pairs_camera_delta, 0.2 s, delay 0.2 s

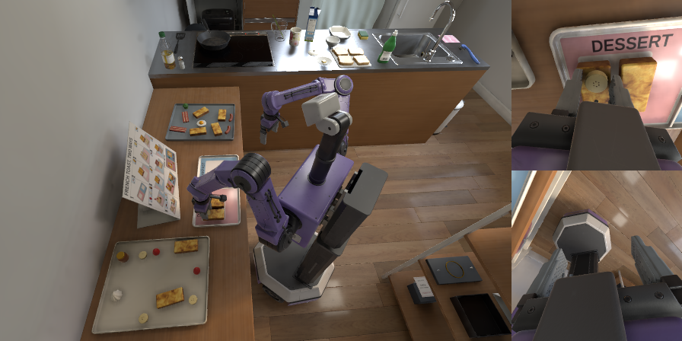R 66 -176 1207, -2 60 80, 57 -65 50, 94. L -224 191 1102, -2 60 80, 20 -78 59, 40. Base. Camera 1044, 2 -60 -80

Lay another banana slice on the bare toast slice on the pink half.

L: position x=-12 y=-1 z=-51 rotation rx=-0.1 ry=+2.6 rz=+3.5 grip=+5 | base forward=+0 left=+0 turn_left=+0.0
